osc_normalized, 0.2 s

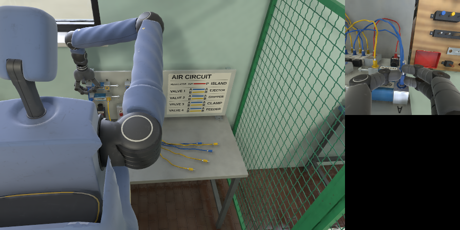R 845 64 319, 10 0 -100, -3 100 -1, 2, tips 0 -14 159, 15 7 161, -15 14 162. Base. Camera -428 -253 1289, 73 -11 -68, -11 -99 5

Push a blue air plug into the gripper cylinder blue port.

[0.049, 0.002, 0.006, 0.000, 0.000, 0.000, 1.00, 0.000, 0.000, 0.000, 0.000, 0.000, 0.000, 0.000, 0.000, 0.000, 0.000, 0.000, 0.000]
